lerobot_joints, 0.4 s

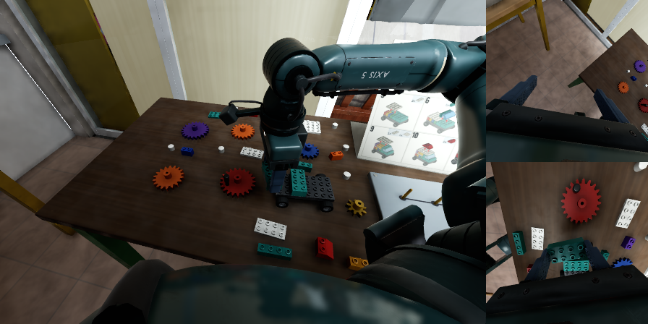R joints 103 58 -91 134 -79 92 5, 322 -196 90, 1 0 -100, 94 -33 1, 63. L joints 16 105 29 112 107 -94 28, 369 401 340, 56 1 -83, 0 -100 -1, 110. Torso joints 229. Base. Head -24 46. Camera 103 -33 398, 64 -28 -72, -41 -91 0
{"right_j1.pos": 102.6, "right_j2.pos": 58.2, "right_j3.pos": -91.3, "right_j4.pos": 133.7, "right_j5.pos": -79.3, "right_j6.pos": 91.9, "right_j7.pos": 4.8, "right_grip.pos": 57, "left_j1.pos": 15.9, "left_j2.pos": 105.4, "left_j3.pos": 29.4, "left_j4.pos": 111.5, "left_j5.pos": 107.0, "left_j6.pos": -94.1, "left_j7.pos": 28.2, "left_grip.pos": 100, "t1.pos": 228.8, "forward.pos": 0.0, "left.pos": 0.0, "turn_left.pos": 0.0, "pan.pos": -24.1, "tilt.pos": 45.9}

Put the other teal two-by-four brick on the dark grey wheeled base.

{"right_j1.pos": 101.8, "right_j2.pos": 65.9, "right_j3.pos": -91.9, "right_j4.pos": 134.0, "right_j5.pos": -80.8, "right_j6.pos": 93.0, "right_j7.pos": 8.5, "right_grip.pos": 47, "left_j1.pos": 15.9, "left_j2.pos": 105.4, "left_j3.pos": 29.3, "left_j4.pos": 111.5, "left_j5.pos": 107.0, "left_j6.pos": -94.2, "left_j7.pos": 28.2, "left_grip.pos": 100, "t1.pos": 228.8, "forward.pos": -0.2, "left.pos": -0.2, "turn_left.pos": 0.0, "pan.pos": -24.0, "tilt.pos": 45.9}
